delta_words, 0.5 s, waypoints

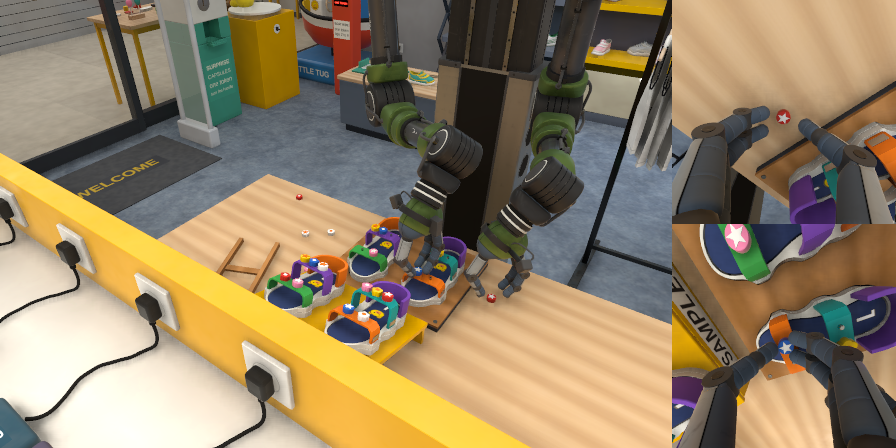R 138 618 731, 1 100 -1, 80 0 60, 11, tips 0 -15 145, 12 14 146, -12 13 147. L 285 659 710, 0 100 0, -99 0 -15, 32, tips 0 25 145, 12 -24 147, -12 -24 147. Base. Camera 691, -2 57 82, 100 3 0

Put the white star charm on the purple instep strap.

R up 8 away 1 open 21t500491500i500510500m500511500 L open 1t500500500i500500500m500500500 B500500500
